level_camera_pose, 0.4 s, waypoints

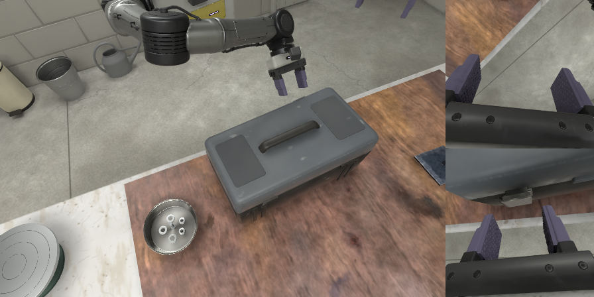R 153 567 555, 27 74 -61, -92 0 -40, 56. L 352 378 621, -10 99 -14, -83 0 55, 94. Camera 732, -8 84 53, 100 10 0
R538642389527574439408500460056 L588594405490599486417500555094

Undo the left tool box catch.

R540646384527574438408500460056
